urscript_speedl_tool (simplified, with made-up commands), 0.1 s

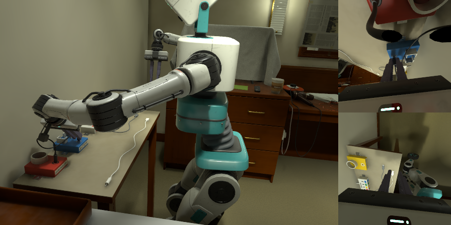R -69 338 1484, -4 95 -31, 99 0 -15, 25. L -351 465 976, 11 71 70, -99 0 15, 12. Base. Camera 527, 2 34 94, 100 -5 0

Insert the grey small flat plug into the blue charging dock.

right: speedl(in_tool([0.000, 0.000, 0.000, 0.00, 0.00, 0.00]), a=5)
right: rq_move(206)
left: speedl(in_tool([0.010, -0.004, 0.017, 0.00, 0.00, 0.00]), a=5)
left: rq_move(255)
set_base([0.000, 0.000, 0.00])
